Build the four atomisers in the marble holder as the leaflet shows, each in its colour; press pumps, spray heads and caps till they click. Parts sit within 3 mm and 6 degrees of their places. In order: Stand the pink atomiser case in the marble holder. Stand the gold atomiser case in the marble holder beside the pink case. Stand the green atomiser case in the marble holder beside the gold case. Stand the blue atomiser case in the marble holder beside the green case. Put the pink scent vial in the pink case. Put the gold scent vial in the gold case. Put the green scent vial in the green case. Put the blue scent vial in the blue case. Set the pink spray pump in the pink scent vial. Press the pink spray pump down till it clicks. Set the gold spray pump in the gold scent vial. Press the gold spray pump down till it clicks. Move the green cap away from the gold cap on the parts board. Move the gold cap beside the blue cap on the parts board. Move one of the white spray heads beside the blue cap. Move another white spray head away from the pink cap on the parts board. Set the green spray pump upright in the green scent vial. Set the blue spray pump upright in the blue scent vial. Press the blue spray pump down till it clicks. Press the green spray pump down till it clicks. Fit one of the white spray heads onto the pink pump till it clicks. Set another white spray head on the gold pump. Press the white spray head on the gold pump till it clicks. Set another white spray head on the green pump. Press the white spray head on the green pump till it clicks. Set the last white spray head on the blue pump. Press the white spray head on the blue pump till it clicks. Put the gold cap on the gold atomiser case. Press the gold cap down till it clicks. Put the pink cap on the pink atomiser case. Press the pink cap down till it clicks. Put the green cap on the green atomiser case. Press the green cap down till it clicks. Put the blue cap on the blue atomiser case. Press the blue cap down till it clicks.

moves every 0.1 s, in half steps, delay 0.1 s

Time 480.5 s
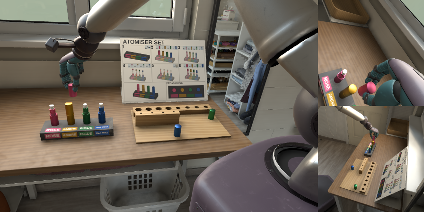C528 R428576413497600502430496571017t515530624i524563625m506563625r490543556l478542551e513477353

R417524470502528501500
R452532481502518501500
R483526493
R497512497500504500500t500512497
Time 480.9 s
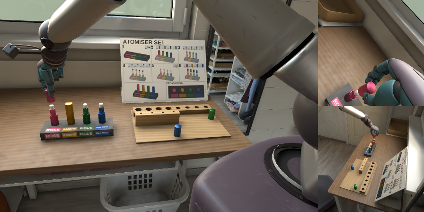C528 R416581409497600503440495580017t515530624i524563625m506563625r490543556l478542551e500485344

hold
hold
hold
hold
hold
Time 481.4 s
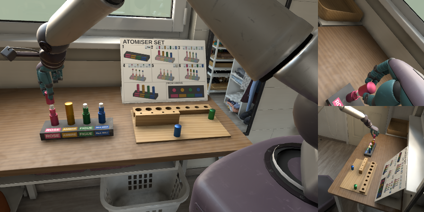C528 R416581409497600503441496580017t515530624i524563625m506563625r490543556l478542551e499485344

R504498500
R506498501
hold
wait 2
R503506499501500498500
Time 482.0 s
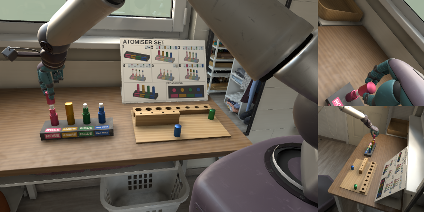C528 R416581409497600503441496580017t515530624i524563625m506563625r490543556l478542551e500485344

R501514498
R501526498499500497500
R500532500
R502536501t500512496i500495499m499494498
